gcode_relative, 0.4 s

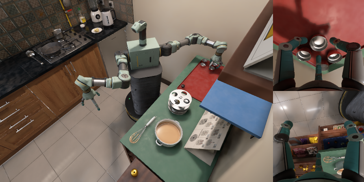R 427 -484 188, 0 0 -100, 0 100 0, 142, tips 0 -82 147, 71 41 147, -71 41 147. L 133 714 58, 0 0 -100, 43 -91 0, 70, tips 0 43 146, 37 -21 147, -37 -21 146. Base. Camera 1110 -201 1069, -63 6 -77, 17 98 -6

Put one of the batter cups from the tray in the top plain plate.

T2 G91 G1 X0.3 Y0.3 Z-5.9 A0.0 B0.0 C0.0 S68.3
T2 M100 (thumb) 0.0 -1.6 0.0
T2 M100 (index) -2.1 1.0 0.0
T2 M100 (middle) 2.1 1.0 0.0
